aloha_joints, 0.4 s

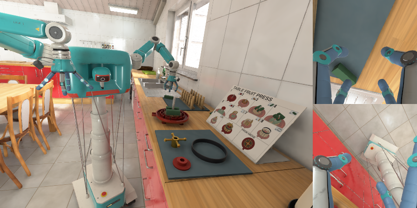R joints 101 74 -83 122 110 -84 -95, 372 -240 246, 1 1 -100, -95 31 0, 62, tips 0 -38 123, 95 0 110, 0 38 123, -95 0 110. L joints 54 138 -90 128 -74 55 -57, 159 572 132, -3 0 -100, 60 -80 -2, 72, tips 0 43 123, 43 0 123, 0 -43 123, -43 0 123. Torso joints 532. Base. Camera 1059 -322 416, -73 60 -32, 62 78 8
[0.949, 2.401, -1.572, 2.226, -1.294, 0.961, -0.990, 0.57, 0.000, 0.043, 0.123, 0.043, 0.000, 0.123, 0.000, -0.043, 0.123, -0.043, 0.000, 0.123, 1.770, 1.287, -1.455, 2.125, 1.922, -1.460, -1.651, 0.49, 0.000, -0.038, 0.123, 0.095, 0.000, 0.110, 0.000, 0.038, 0.123, -0.095, 0.000, 0.110, 0.532, 0.000, 0.000, 0.000]

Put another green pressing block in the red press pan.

[0.927, 2.485, -1.851, 2.038, -1.161, 0.798, -0.892, 0.57, 0.000, 0.042, 0.123, 0.043, 0.000, 0.123, 0.000, -0.043, 0.123, -0.043, 0.000, 0.123, 1.770, 1.287, -1.455, 2.125, 1.923, -1.460, -1.651, 0.49, 0.000, -0.037, 0.123, 0.096, 0.000, 0.109, 0.000, 0.038, 0.123, -0.097, 0.000, 0.108, 0.532, 0.000, 0.000, -0.001]
